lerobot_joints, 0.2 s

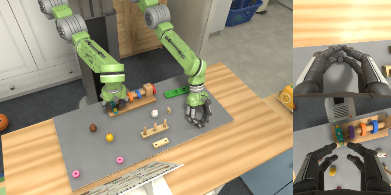R joints -11 11 58 27 67 -147 -7, 506 -86 118, -31 7 -95, 20 98 1, 25, tips 18 -21 146, 18 20 147, -18 20 147, -18 -20 147. L joints 5 14 44 25 23 -63 94, 710 228 44, 50 -5 -87, -10 -100 0, 0, tips 18 6 146, 18 -7 146, -18 -21 147, -18 13 147. Torso joints 770. Base. Camera 1131 -249 869, -59 30 -75, 43 90 2
{"right_j1.pos": -10.7, "right_j2.pos": 10.7, "right_j3.pos": 58.3, "right_j4.pos": 26.7, "right_j5.pos": 67.3, "right_j6.pos": -147.4, "right_j7.pos": -6.5, "right_grip.pos": 20, "right_thumb_x.pos": 18.4, "right_thumb_y.pos": -20.5, "right_thumb_z.pos": 146.4, "right_index_x.pos": 18.4, "right_index_y.pos": 20.2, "right_index_z.pos": 146.8, "right_middle_x.pos": -18.4, "right_middle_y.pos": 20.3, "right_middle_z.pos": 146.7, "right_ring_x.pos": -18.4, "right_ring_y.pos": -20.4, "right_ring_z.pos": 146.7, "left_j1.pos": 4.7, "left_j2.pos": 14.2, "left_j3.pos": 44.1, "left_j4.pos": 25.0, "left_j5.pos": 23.2, "left_j6.pos": -62.7, "left_j7.pos": 94.1, "left_grip.pos": 0, "left_thumb_x.pos": 18.4, "left_thumb_y.pos": 6.0, "left_thumb_z.pos": 146.0, "left_index_x.pos": 18.4, "left_index_y.pos": -7.0, "left_index_z.pos": 146.0, "left_middle_x.pos": -18.4, "left_middle_y.pos": -21.2, "left_middle_z.pos": 146.8, "left_ring_x.pos": -18.4, "left_ring_y.pos": 12.8, "left_ring_z.pos": 146.7, "t1.pos": 769.6, "forward.pos": 0.0, "left.pos": 0.0, "turn_left.pos": 0.0}

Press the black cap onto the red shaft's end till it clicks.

{"right_j1.pos": -10.7, "right_j2.pos": 10.9, "right_j3.pos": 57.6, "right_j4.pos": 27.1, "right_j5.pos": 66.9, "right_j6.pos": -146.8, "right_j7.pos": -7.0, "right_grip.pos": 20, "right_thumb_x.pos": 18.4, "right_thumb_y.pos": -21.1, "right_thumb_z.pos": 146.4, "right_index_x.pos": 18.4, "right_index_y.pos": 20.5, "right_index_z.pos": 146.7, "right_middle_x.pos": -18.4, "right_middle_y.pos": 19.9, "right_middle_z.pos": 146.8, "right_ring_x.pos": -18.4, "right_ring_y.pos": -20.0, "right_ring_z.pos": 146.8, "left_j1.pos": 0.7, "left_j2.pos": 3.3, "left_j3.pos": 51.0, "left_j4.pos": 32.5, "left_j5.pos": 21.5, "left_j6.pos": -66.6, "left_j7.pos": 101.4, "left_grip.pos": 0, "left_thumb_x.pos": 18.4, "left_thumb_y.pos": 4.0, "left_thumb_z.pos": 145.1, "left_index_x.pos": 18.4, "left_index_y.pos": -3.6, "left_index_z.pos": 144.5, "left_middle_x.pos": -18.4, "left_middle_y.pos": -14.0, "left_middle_z.pos": 144.9, "left_ring_x.pos": -18.4, "left_ring_y.pos": 7.0, "left_ring_z.pos": 144.8, "t1.pos": 771.7, "forward.pos": -0.1, "left.pos": 0.1, "turn_left.pos": 0.0}
